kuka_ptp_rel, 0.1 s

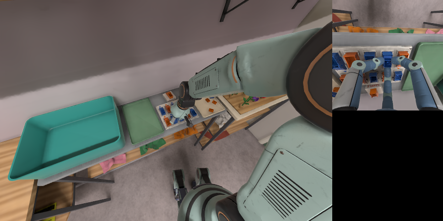R joints -15 7 125 9 29 -74, 364 136 45, 11 16 -98, 14 98 17, 19, tips 0 -18 146, 16 9 146, -15 9 146. Torso joints 174. Camera 50 206 592, 56 -3 -83, -6 -100 0

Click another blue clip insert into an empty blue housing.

PTP_REL {A1 -0.90, A2 1.36, A3 -2.32, A4 -3.60, A5 3.33, A6 4.12}
GRIP(4.5)
